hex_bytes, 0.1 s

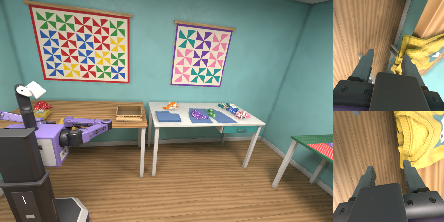R -868 875 1356, -38 76 52, -15 -61 78, 60. L -989 876 1333, 15 77 62, -15 -60 78, 60. Base. Camera 881, 4 39 92, 100 -9 0

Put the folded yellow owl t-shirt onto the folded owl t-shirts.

8007FF8007E97F67F25538007FF8007E67F77FF555800800800
